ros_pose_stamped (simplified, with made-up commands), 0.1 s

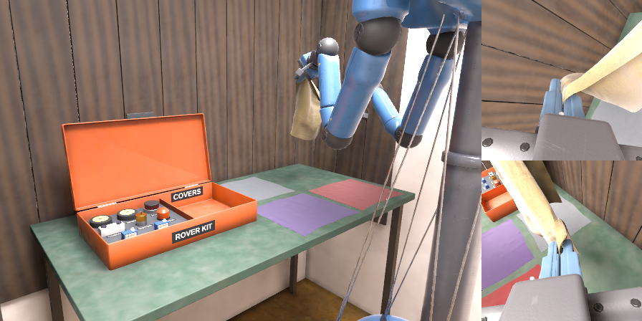R 526 -226 325, 42 79 -44, 88 -47 0, 5. L 551 -18 476, 83 -30 -47, -54 -17 -83, 6. Base. Camera -450 1118 492, 75 -62 -24, -63 -77 1
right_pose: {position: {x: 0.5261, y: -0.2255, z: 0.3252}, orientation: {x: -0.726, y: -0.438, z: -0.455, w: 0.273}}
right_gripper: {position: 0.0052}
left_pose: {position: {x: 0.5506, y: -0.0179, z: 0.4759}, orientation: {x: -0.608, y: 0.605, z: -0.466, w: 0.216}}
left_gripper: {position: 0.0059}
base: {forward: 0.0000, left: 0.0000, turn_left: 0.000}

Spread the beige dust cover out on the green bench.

right_pose: {position: {x: 0.5262, y: -0.2256, z: 0.3252}, orientation: {x: -0.726, y: -0.438, z: -0.455, w: 0.273}}
right_gripper: {position: 0.0000}
left_gripper: {position: 0.0000}
base: {forward: 0.0000, left: 0.0001, turn_left: 0.000}
